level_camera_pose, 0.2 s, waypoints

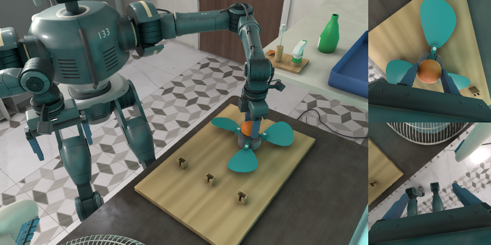R -322 558 589, 0 100 0, -91 0 -42, 110. L 185 680 782, 0 100 0, 16 0 -99, 55. Base. Camera 779, -3 64 77, 100 4 0
R420640397500600500409500458110 L546670445500600500516500401055 B500500500

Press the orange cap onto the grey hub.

L546671445500600499516499401045
